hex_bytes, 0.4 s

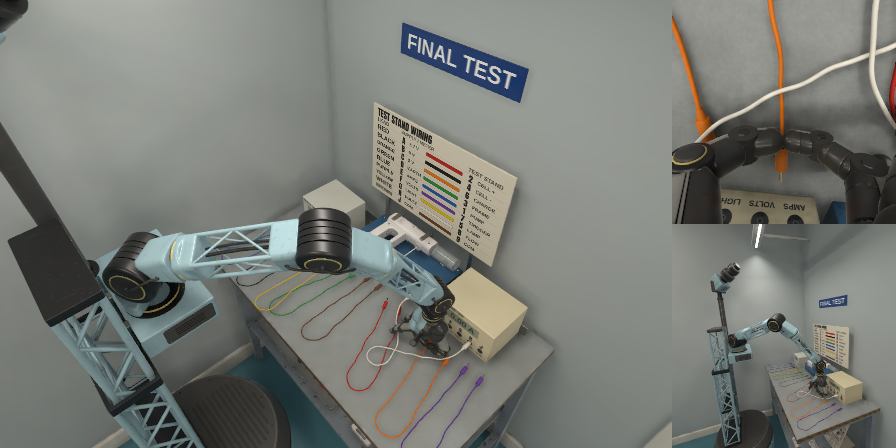R 239 1318 795, 1 100 3, -72 -2 69, 0, tips 0 -13 158, 30 113 166, 0 8 160, -30 109 169. Camera 1326, -3 69 72, 100 4 0

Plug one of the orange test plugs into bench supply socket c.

7F77EC54A7F37ED824FFF80080D7F38007978398007E67F38007C0822
